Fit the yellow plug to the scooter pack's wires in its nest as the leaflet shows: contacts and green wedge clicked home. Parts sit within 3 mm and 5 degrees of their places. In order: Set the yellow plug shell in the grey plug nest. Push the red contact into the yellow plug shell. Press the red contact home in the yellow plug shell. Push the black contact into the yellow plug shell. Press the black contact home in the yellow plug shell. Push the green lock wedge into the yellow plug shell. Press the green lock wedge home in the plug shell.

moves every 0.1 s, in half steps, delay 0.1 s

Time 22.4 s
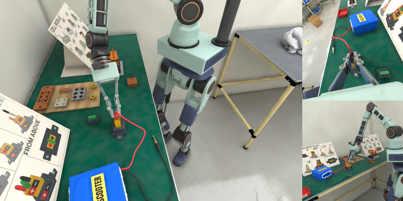C545 R467623352524568431405501468010e474497432

R498506502
hold
hold
R498502502502500502514
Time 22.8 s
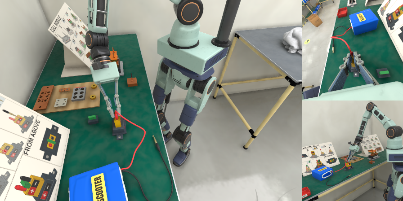C545 R467623352524569432405501468010e474496431

R498500502
hold
R502500500502500500500
hold
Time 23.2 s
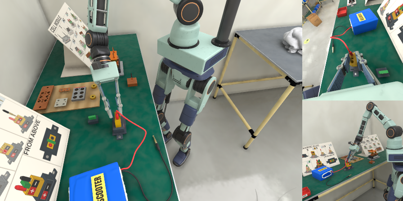C545 R467623353524570432405501468024e475496431

hold
hold
hold
R493484516
R488464531498500500503
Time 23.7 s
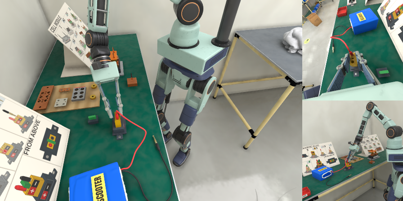C545 R467622354524570433405501468024e476494431

R488438538
R493420532
R510408506
R530404477504500499500
